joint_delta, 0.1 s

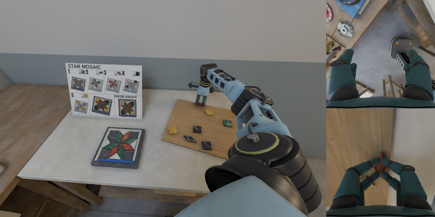R joints 43 66 -36 50 71 -86 35, 441 -626 896, 0 0 -100, 52 -85 0, 2, tips 19 -10 129, 19 8 129, -19 8 130, -19 -11 130. L joints 25 112 -10 110 -66 98 -75, 353 440 1159, 0 0 -100, 0 -100 0, 112, tips 19 66 131, 19 -66 131, -19 -66 131, -19 66 131. Torso joints 739. Base. Head -40 44. Camera 116 -54 1442, 55 -46 -70, -64 -77 0

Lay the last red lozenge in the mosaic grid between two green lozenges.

R484538514583521466553498t500512494i500480489m500479488r500521488 L502500498501500500500500 B500500500
